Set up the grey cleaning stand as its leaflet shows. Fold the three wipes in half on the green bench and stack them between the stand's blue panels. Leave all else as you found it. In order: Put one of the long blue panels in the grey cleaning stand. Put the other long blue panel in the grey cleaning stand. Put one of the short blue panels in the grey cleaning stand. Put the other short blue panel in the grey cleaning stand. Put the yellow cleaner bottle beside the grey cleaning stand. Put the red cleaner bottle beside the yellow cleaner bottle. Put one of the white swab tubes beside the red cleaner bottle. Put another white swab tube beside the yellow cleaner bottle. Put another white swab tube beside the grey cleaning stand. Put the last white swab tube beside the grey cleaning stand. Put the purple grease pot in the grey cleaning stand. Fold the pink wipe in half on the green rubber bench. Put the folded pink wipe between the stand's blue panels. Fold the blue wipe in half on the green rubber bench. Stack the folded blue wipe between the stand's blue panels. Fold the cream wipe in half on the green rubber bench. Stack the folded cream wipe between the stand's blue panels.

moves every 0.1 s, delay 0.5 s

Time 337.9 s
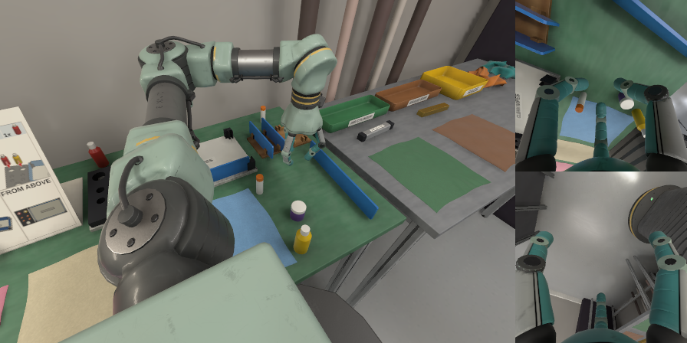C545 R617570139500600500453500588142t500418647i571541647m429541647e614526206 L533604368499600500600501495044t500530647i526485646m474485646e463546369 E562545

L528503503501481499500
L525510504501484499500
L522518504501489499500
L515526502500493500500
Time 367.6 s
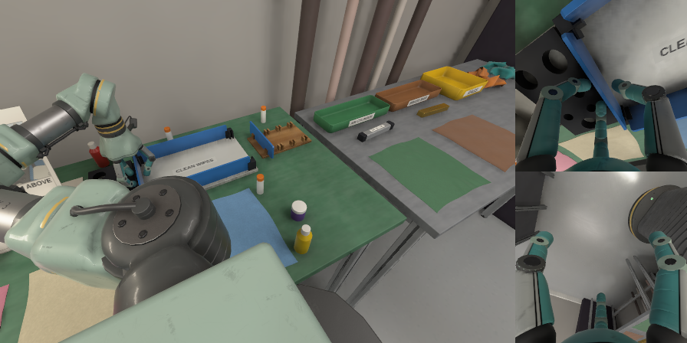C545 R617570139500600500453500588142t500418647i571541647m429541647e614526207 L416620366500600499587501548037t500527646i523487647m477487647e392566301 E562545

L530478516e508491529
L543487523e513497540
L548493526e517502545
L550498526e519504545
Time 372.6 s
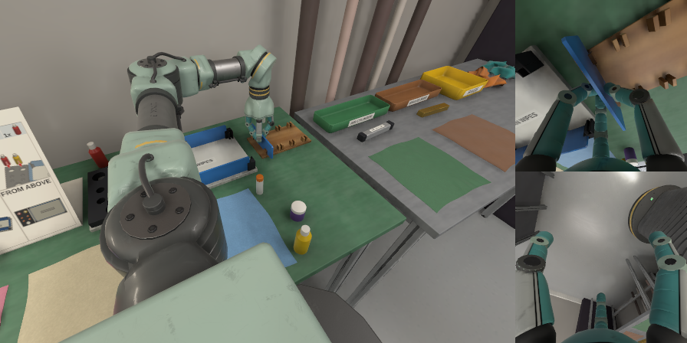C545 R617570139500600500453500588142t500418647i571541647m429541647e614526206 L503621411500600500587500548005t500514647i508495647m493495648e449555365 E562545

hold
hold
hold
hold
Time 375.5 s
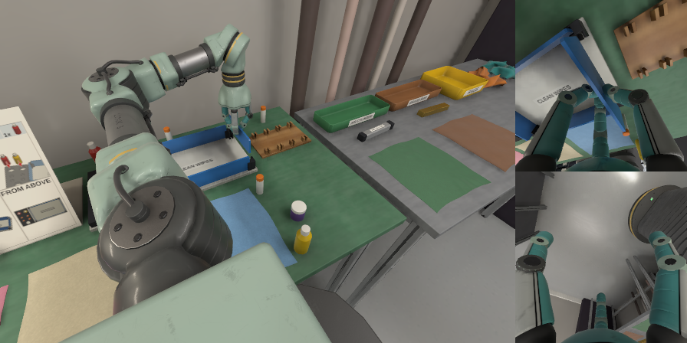C545 R617570139500600500453500588142t500418647i571541647m429541647e614526206 L486607402499600499587501549000t500510646i505496645m495495646e432557357 E562545

L500506499
L500505499
L500504498
L499504499
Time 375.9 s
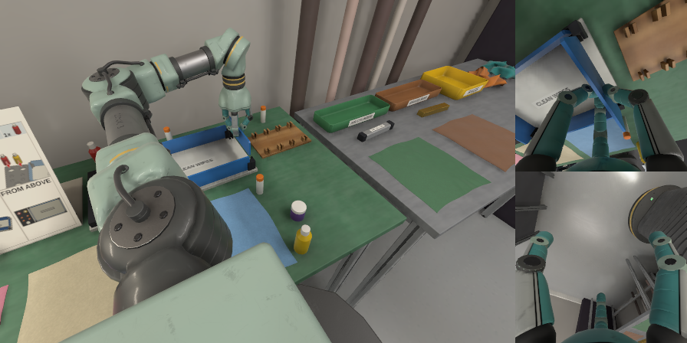C545 R617570139500600500453500588142t500418647i571541647m429541647e614526206 L486610402499600500588501548000t500510646i505496645m495495646e432557357 E562545

L499504498
L499505499
L499505498
L499506499
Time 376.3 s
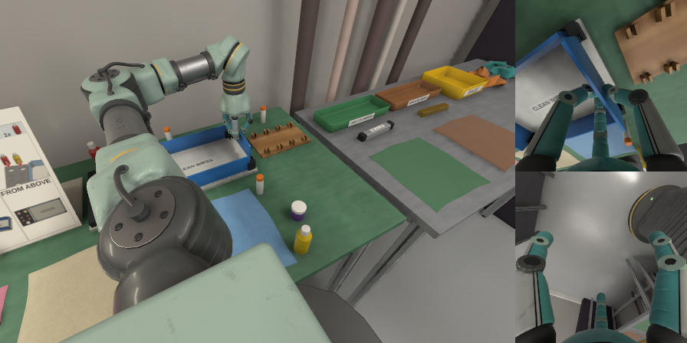C545 R617570139500600500453500588142t500418647i571541647m429541647e614526206 L486613402500600500588500548000t500510646i505496645m495495646e432557357 E562545

L499506498
L499507498
L499508498
L499508499
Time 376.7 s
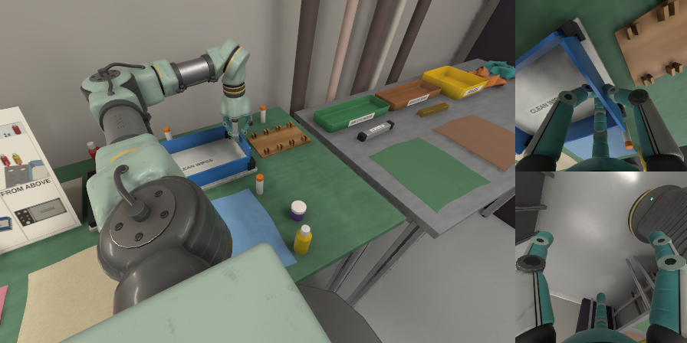C545 R617570139500600500453500588142t500418647i571541647m429541647e614526206 L486615402500600500588500548000t500510646i505496645m495495646e431557357 E562545

L499506499
L499504498
L499502498
hold
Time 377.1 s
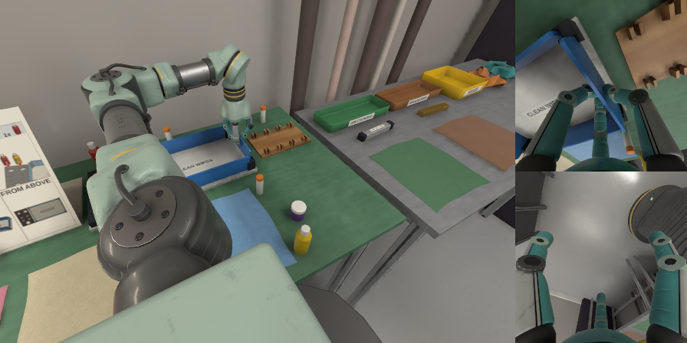C545 R617570139500600500453500588142t500418647i571541647m429541647e614526206 L486619402500600500588500548000t500510646i505496645m495496646e431558357 E562545

hold
hold
hold
L499500498t500484491i482511487m518511487
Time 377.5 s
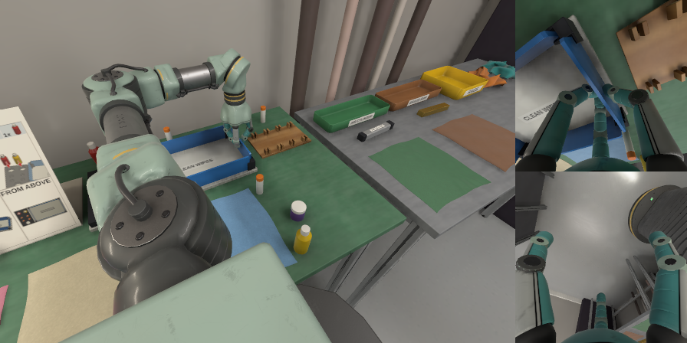C545 R617570139500600500453500588142t500418647i571541647m429541647e614526206 L486621402500600501588499548000t500510646i505496645m495495645e431558357 E562545

L499499498t500501500i499500500m501500500
Lt500501500i501499500m499499500
Lt500502500i502499500m498499500
L499499499t500503499i503499499m497499499
Lt500507500i507496500m492496500
Lt500517499i515492500m484492500
Lt500513500i514493501
Lt500507500m490495501
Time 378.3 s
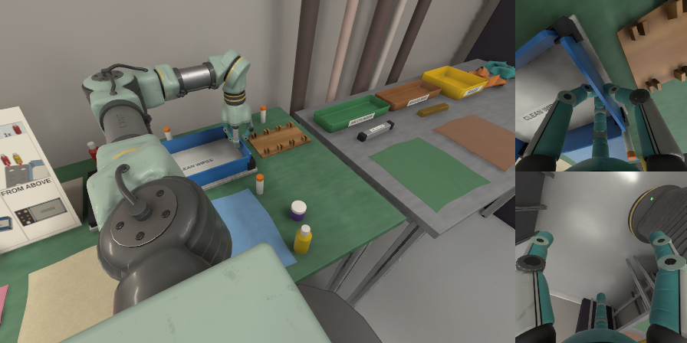C545 R617570139500600500453500588142t500418647i571541647m429541647e614526206 L486621402500600500588500548004t500513647i507494646m494494646e431558357 E562545

Li505498501m495498501
hold
R499498499 L500496499
R499492498e500494501 L500490498m499500500e502494501
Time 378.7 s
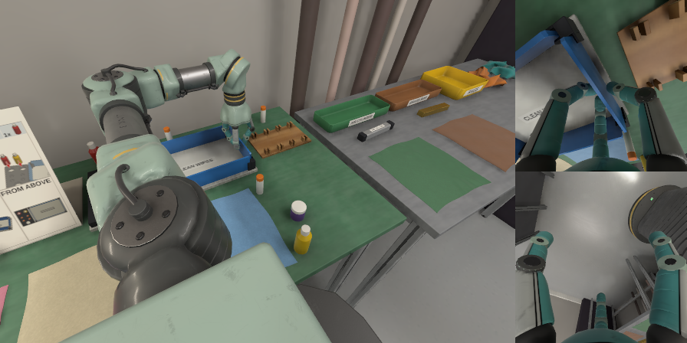C545 R617570139500600500453500588142t500418647i571541647m429541647e614526206 L486621402500600500588500548027t500525646i517489646m484489646e431558357 E562545

R500483498e500485501 L500482498e502486501
R500473498e500476501 L499473498e502477501
R500468498e499470501 L499467499e502472501
R499469499e499471501 L499467499e502472501
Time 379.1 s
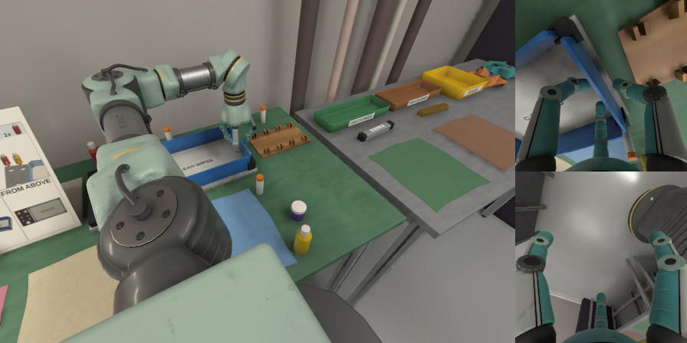C545 R617570139500600500453500588142t500418647i571541647m429541647e614526206 L486621402500600500588500548039t500528647i524486647m477486647e431558357 E562545

R500472499e499473502 L500470499e502473501
R499475499e500477502 L500474499e502474501
R500476499e501478501 L500475499e502475501
R499477498e501479501 L499476498e502474501
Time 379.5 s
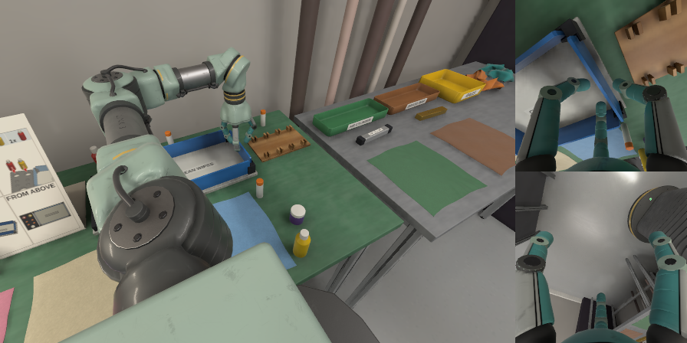C545 R617569138500600500453500588142t500418647i571541647m429541647e614525206 L486619402500600500588500548040t500528647i524486647m476486647e431558357 E562545

R499481498e502482501 L499479498e502475501
R499489498e502489501 Le502482501
hold
hold
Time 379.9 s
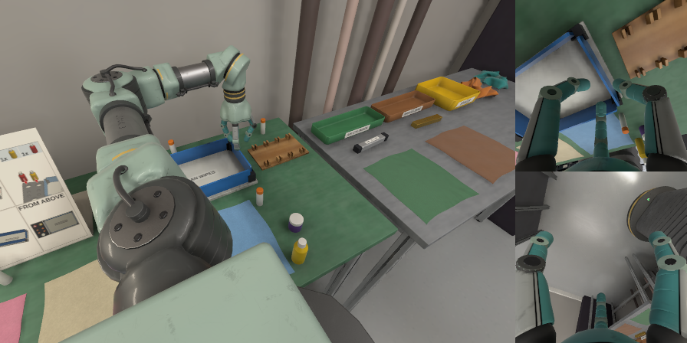C545 R617568139500600500453500588142t500418647i571541647m429541647e613524206 L486619402500600500588500548040t500528647i524486647m476486647e431558357 E562545

L500498499
hold
hold
hold
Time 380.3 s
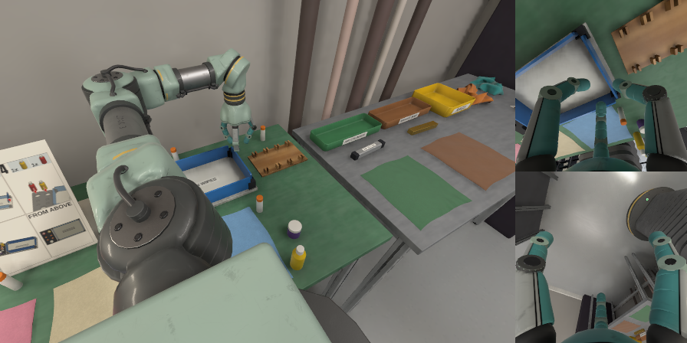C545 R617570139500600500453500588142t500418647i571541647m429541647e614526206 L486621402500600500588500548040t500528647i524486647m476486647e431558357 E562545

B492500500
B477500500
B460500499
B450500499
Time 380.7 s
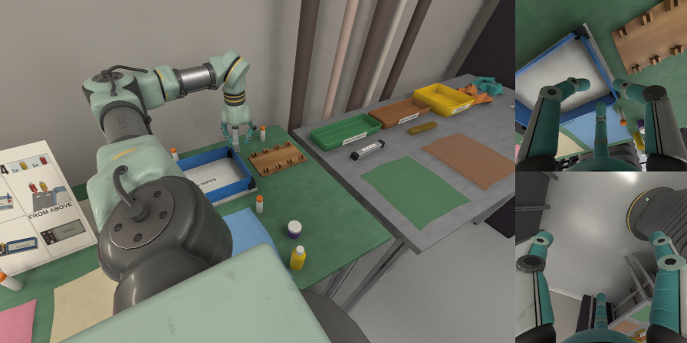C545 R617570139500600500453500588142t500418647i571541647m429541647e614526206 L486621402500600500588500548040t500528647i524486647m476486647e431558357 E562545

B450500499
B459500500
B475500500
hold
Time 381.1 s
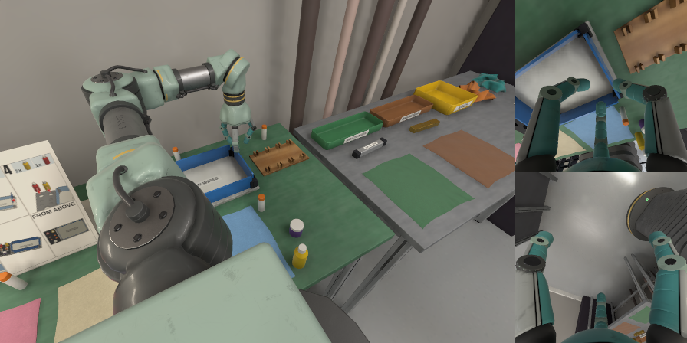C546 R615571138499600499453500588142t500418647i571541647m429541647e610526204 L484621401499600500588501548040t500528647i524486647m476486647e427558354 E562545

hold
hold
hold
hold
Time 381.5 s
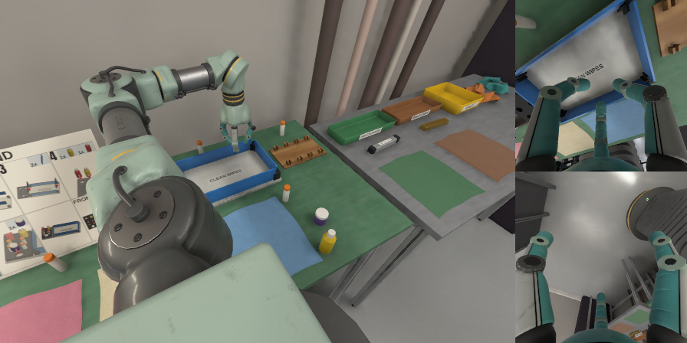C545 R618570139501600501454500589142t500418647i571541647m429541647e619527208 L488620403501600501588498548040t500528647i524486647m476486647e436558359 E562545

hold
hold
hold
hold
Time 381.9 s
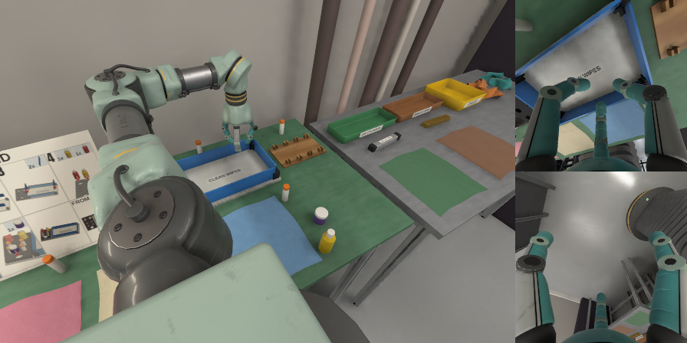C546 R617571139499600499453500588142t500418647i571541647m429541647e612526205 L485621402499600500588501548040t500528647i524486647m476486647e429558356 E562545

hold
hold
hold
R497499497 L505497489
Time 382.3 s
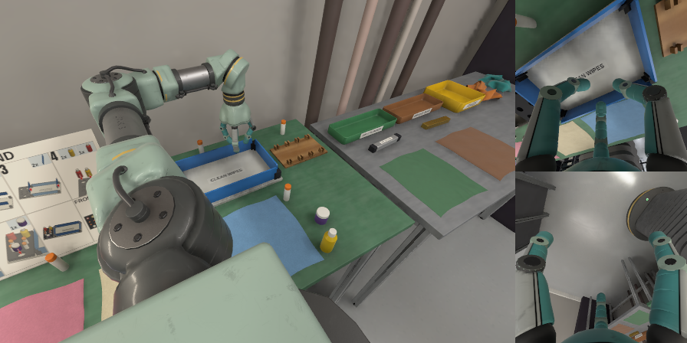C545 R617570139500600500454500589142t500418647i571541647m429541647e615526206 L486621403500600500588499548040t500528647i524486647m476486647e432558357 E562545

L514497480
L526496468
L533496460500501500500
L537496454
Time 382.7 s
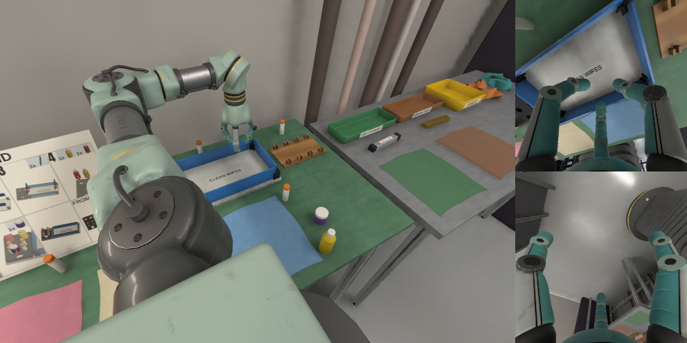C545 R617570139500600500453500588142t500418647i571541647m429541647e614526206 L485621402500600500588500548040t500528647i524486647m476486647e431558356 E562545

L536496453
L535496454
L534496455
L534497456
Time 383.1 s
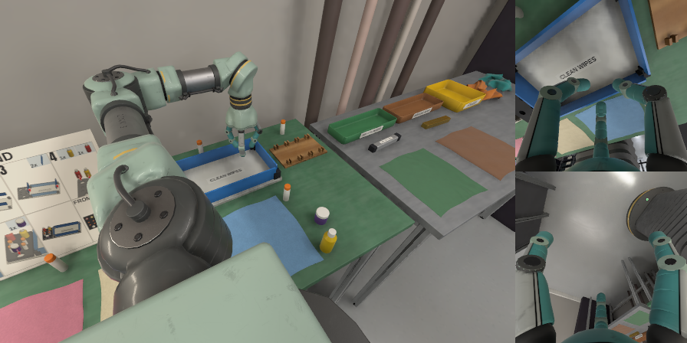C545 R617570139500600500453500589142t500418647i571541647m429541647e614526206 L493620393500600501588500548040t500528647i524486647m476486647e432558357 E562545

L533497457499501500500
L533498459
L532498460
Re500501501 L531498460500501499500e536490513
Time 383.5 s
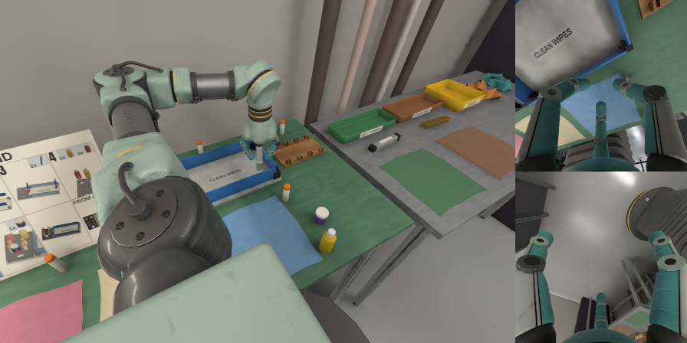C545 R617570139500600500453500588142t500418647i571541647m429541647e614526206 L506619377500600501588500547040t500528647i524486647m476486647e437556360 E562545

L530498461
L530497462
L529498463
L528499464
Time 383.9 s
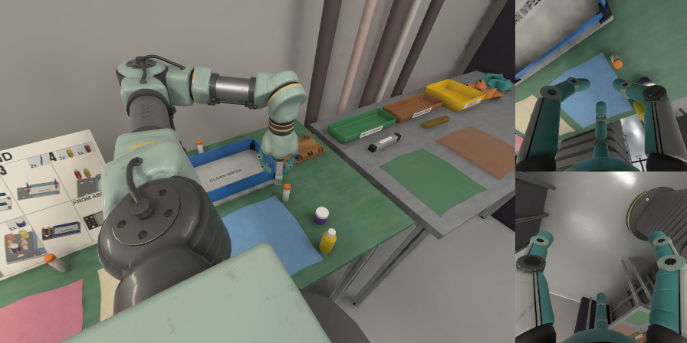C545 R617570139500600500453500588142t500418647i571541647m429541647e614526206 L518619362500600500589500546040t500528647i524486647m476486647e448554365 E562545

L528500466
L527501467499501500500
L526503468
L525505469
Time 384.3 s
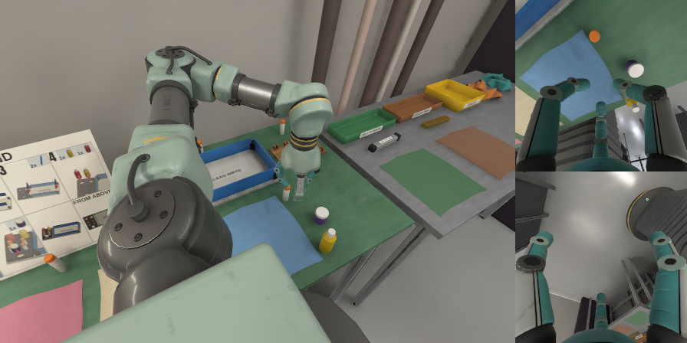C545 R617570139500600500453500588142t500418647i571541647m429541647e614526206 L529619349500600501589500546040t500528647i524486647m476486647e462551369 E562545

L524506470
L520506476
L514505482
L507502490
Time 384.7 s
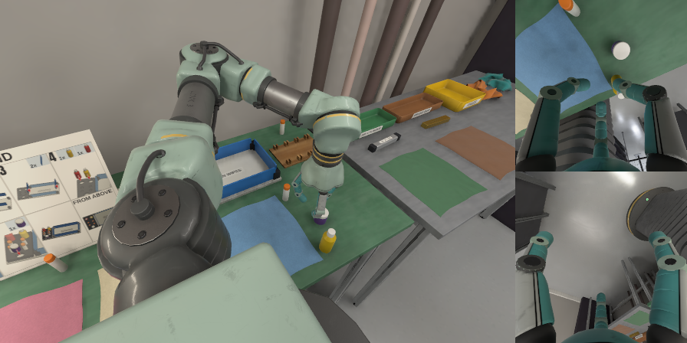C545 R617570139500600500453500588142t500418647i571541647m429541647e614526206 L539620337500600500589500545040t500528647i524486647m476486647e478550370 E562545

L502500495
hold
hold
hold
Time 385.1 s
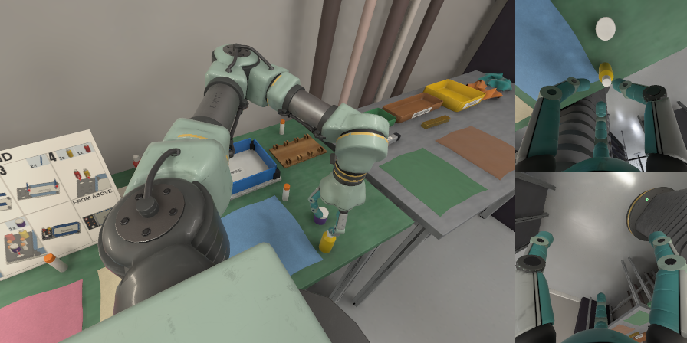C545 R616570139500600500453500588142t500418647i571541647m429541647e613526206 L547622328500600500589500545040t500528647i524486647m476486647e490551370 E562545

hold
L500503500
L500507500
L500512500e505504499
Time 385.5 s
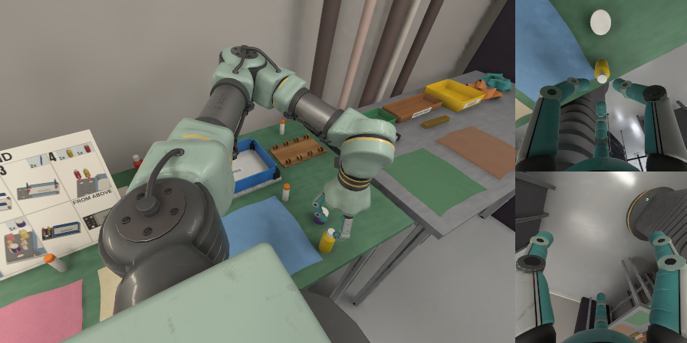C545 R616570139500600500453500589142t500418647i571541647m429541647e614526206 L547622327500600500589500545040t500528647i524486647m476486647e492551369 E562545

L500516500
L500518501
L500518501
L500515501
L500512500
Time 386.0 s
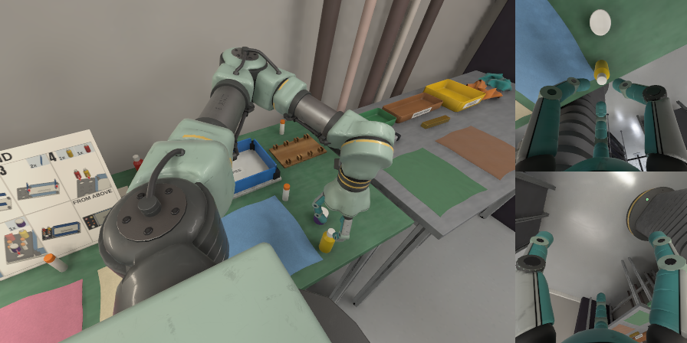C545 R616570139500600500453500588142t500418647i571541647m429541647e613526206 L547625327500600500589500545040t500528647i524486647m476486647e492552370 E562545

hold
L499502499
hold
hold
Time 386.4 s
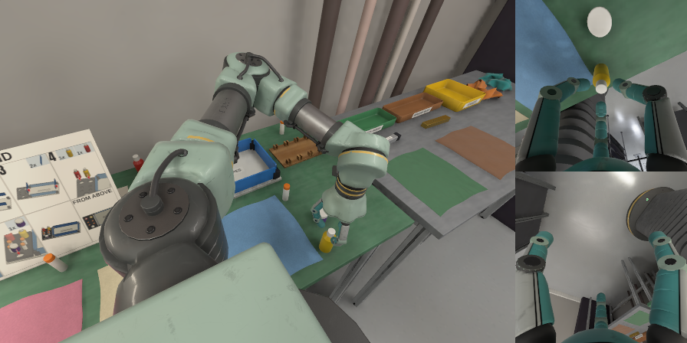C545 R616570139500600500453500588142t500418647i571541647m429541647e613526206 L548631328500600500589500545040t500528647i524486647m476486647e493555369 E562545

hold
Lt500496500i496502500m504503500
Lt500495500m505503500
Lt500495500i495503500m505503500
Lt500495500i495503500m505503500
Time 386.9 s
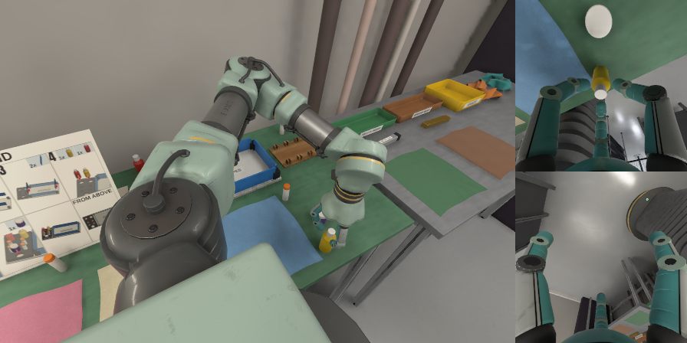C545 R616570139500600500453500588142t500418647i571541647m429541647e613526206 L548633328500600500589500545040t500528647i524486647m476486647e494556369 E562545

Lt500495500i495503500m505503500
Lt500495500i495503500m505503500
Lt500495500i495503500m505503500
Lt500495500i495503500m505503500
Lt500495500i495503500m505503500
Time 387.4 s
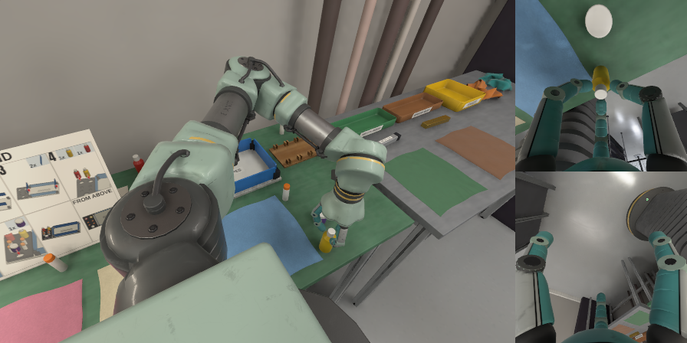C545 R616570139500600500453500588142t500418647i571541647m429541647e613526206 L548633328500600500589500545028t500522647i519489647m481489647e494556369 E562545

Lt500497499i496503498m505502498
Lt500493496i490506494m511506494
Lt500488493i484509489m516509489
Lt500487493i483509489m517510489
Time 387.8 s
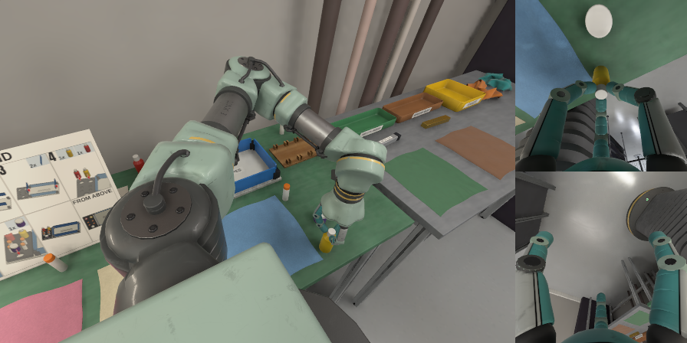C545 R616570139500600500453500588142t500418647i571541647m429541647e613526206 L548633328500600500589500545016t500517647i514492647m486492647e494556369 E562545

hold
Lm516509490
hold
hold
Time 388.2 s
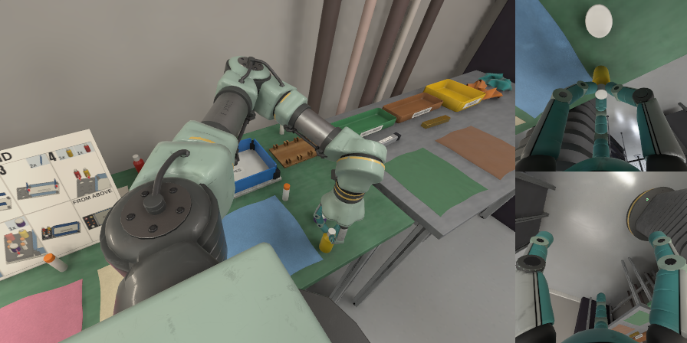C545 R616570139500600500453500588142t500418647i571541647m429541647e613526206 L548633328500600500589500545013t500515646i513493647m488493647e494556369 E562545

L499491499
L499482499
L498471500
L495466501
L483464504
L469466508
L454470513
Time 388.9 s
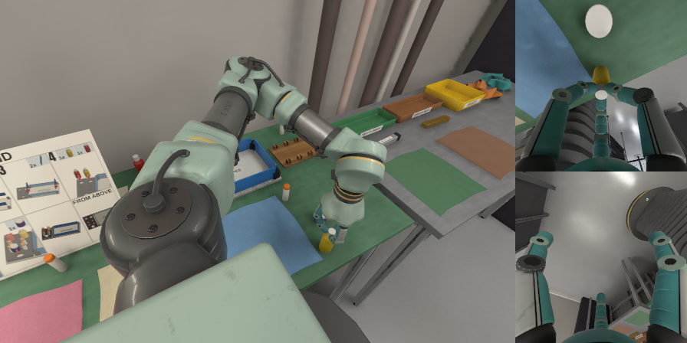C545 R616570139500600500453500588142t500418647i571541647m429541647e613526206 L548632328500600500589500545013t500515646i513493646m488493647e493555369 E562545

L445476516
L442485517
L445492518
L447497518
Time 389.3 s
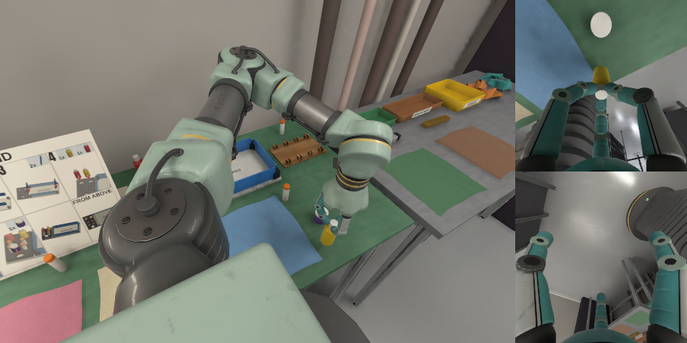C545 R616570139500600500453500588142t500418647i571541647m429541647e613526206 L543619329500600500589500545013t500515646i513493646m488493647e486549370 E562545

L448498519
L447498520
L446498522
L444498522
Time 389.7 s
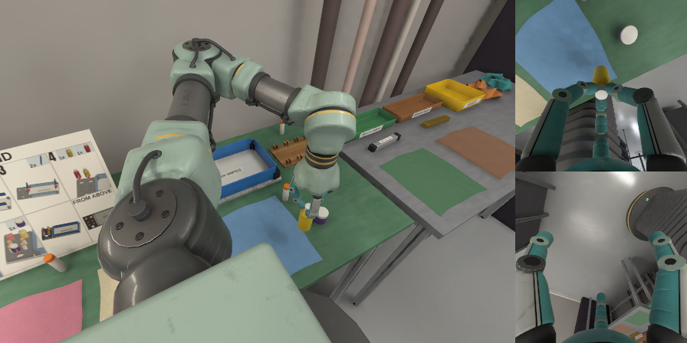C545 R616570139500600500453500589142t500418647i571541647m429541647e614526206 L524613335501600500589500545013t500515646i513493646m488493647e462550369 E562545

L442499523e441521459
L442498524
L442498524501500500500
L442498524m515510490
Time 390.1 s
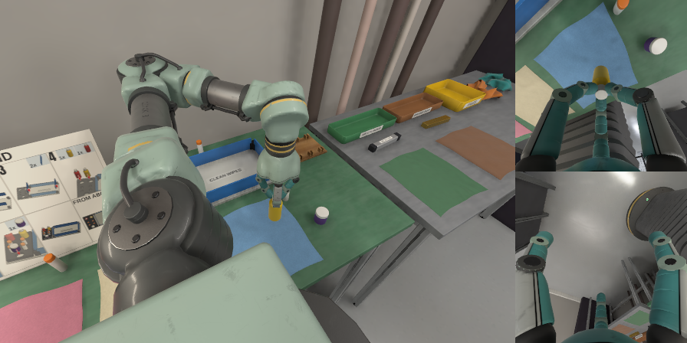C545 R617570139500600500453500588142t500418647i571541647m429541647e614526206 L508613342501600499589500545013t500515646i513493646m488493647e436556360 E562545

L443498525e463497457
L444498525e469496460
L445499525e477495466
L446499525e482493471
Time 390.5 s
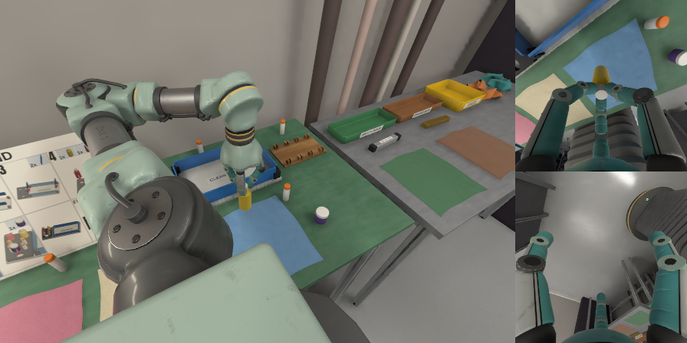C545 R617570139500600500453500589142t500418647i571541647m429541647e614526206 L488612351501600499589500545013t500515646i513493646m488493647e415562344 E562545

L448499525e485491475
L450498524e489490481
L452498524e491492484
L455499523
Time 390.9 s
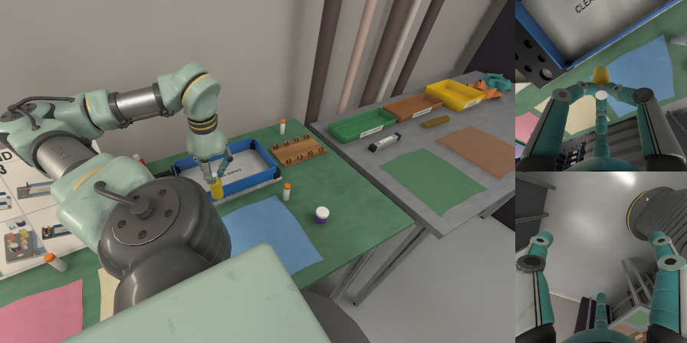C545 R617570139500600500453500588142t500418647i571541647m429541647e614526206 L467613360501600500589499545013t500515646i512493646m487493647e403562328 E562545

L458497522
L461499520
L464500520
L469500519e501496503
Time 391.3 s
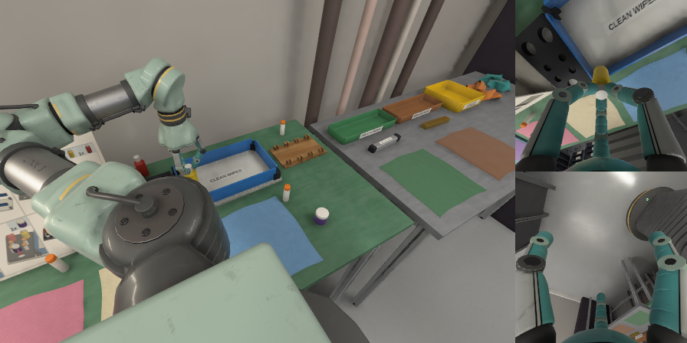C545 R617571139500600500453500588142t500418647i571541647m429541647e614527206 L449613370501600500589499545013t500515646i512493646m487493647e398559320 E562545

L472502518e503500506
L476510516
L479516514
L484520511
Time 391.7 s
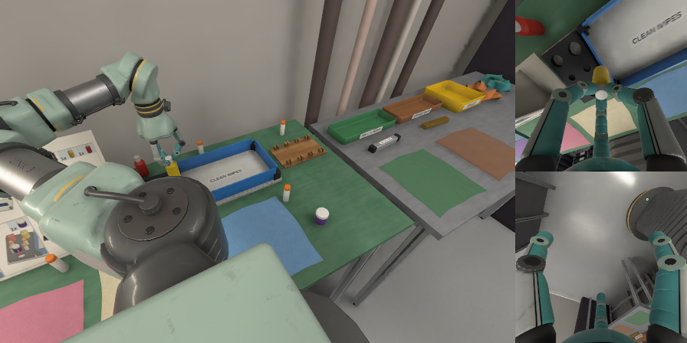C545 R617571139500600500453500588142t500418647i571541647m429541647e615527206 L434614378501600500589499545013t500515646i512493646m487493647e397557318 E562545

L489516508
L495509504
hold
hold
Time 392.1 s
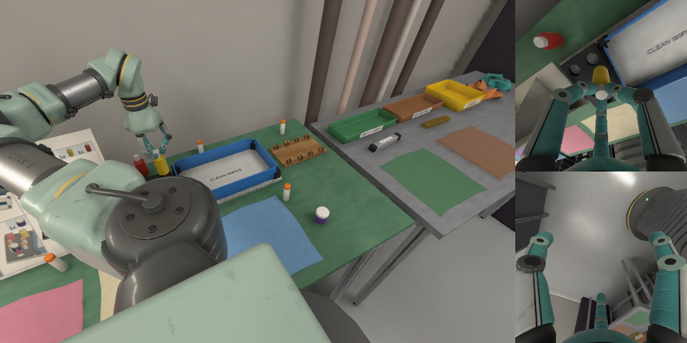C545 R617570139500600500453500588142t500418647i571541647m429541647e614526206 L424617386501600500589499545013t500515646i512493646m487493647e398557320 E562545

hold
L499498498i485508491m516510490
hold
hold
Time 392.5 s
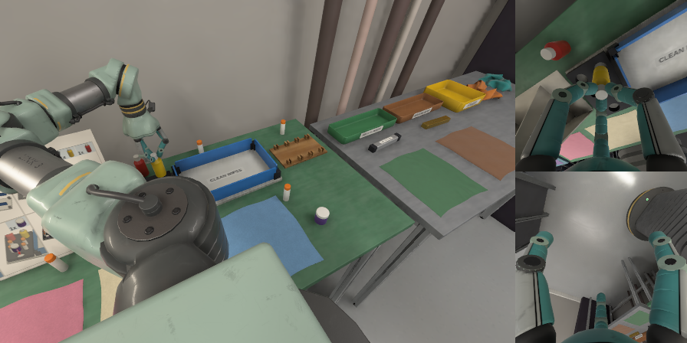C545 R617570139500600500453500588142t500418647i571541647m429541647e614526206 L421621388501600500589499545013t500515646i512493646m487493647e399559321 E562545

hold
hold
hold
hold
L500500498
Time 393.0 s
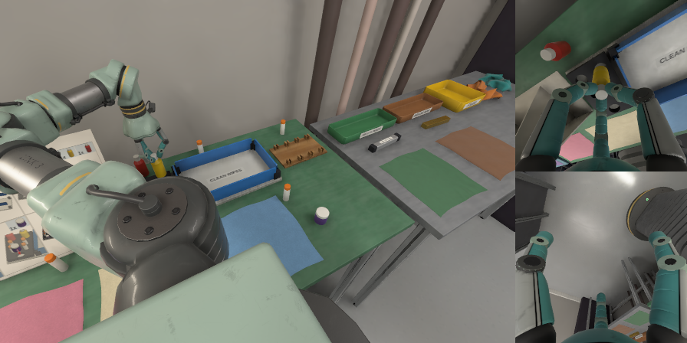C545 R617570139500600500453500588142t500418647i571541647m429541647e614526206 L421621388501600500589499545013t500515646i512493646m487493647e398559321 E562545

L500502498
L500505498
L500507498
L500507498
L500506498
L500505498
L500505499e501506501
L500505499e501506501
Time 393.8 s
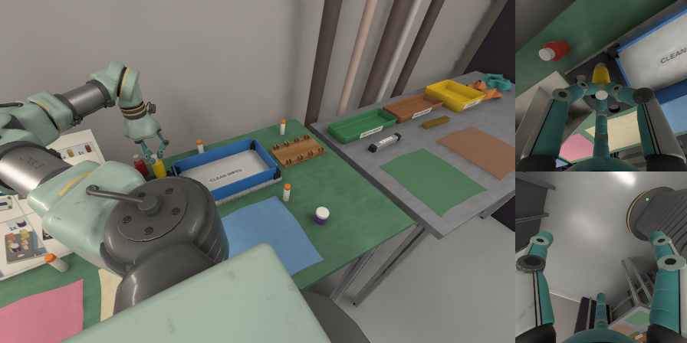C545 R617570139500600500453500588142t500418647i571541647m429541647e614526206 L421623388501600500589500545013t500515646i512493646m487493647e398560321 E562545

L499504499e501506501
L499503499
L499502498
L500501498
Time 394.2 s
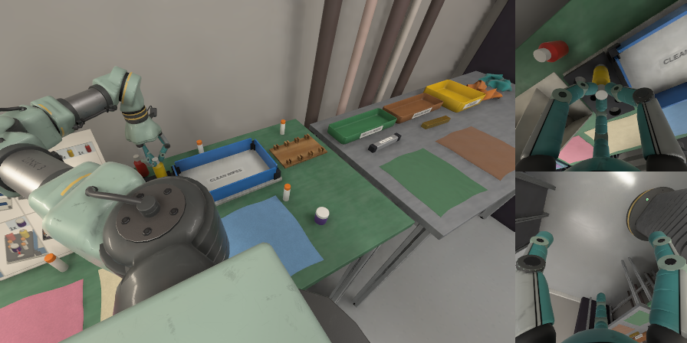C545 R617570139500600500453500588142t500418647i571541647m429541647e614526206 L421626388501600500589499545013t500515646i512493646m487493647e399561321 E562545

L500500498
hold
hold
hold
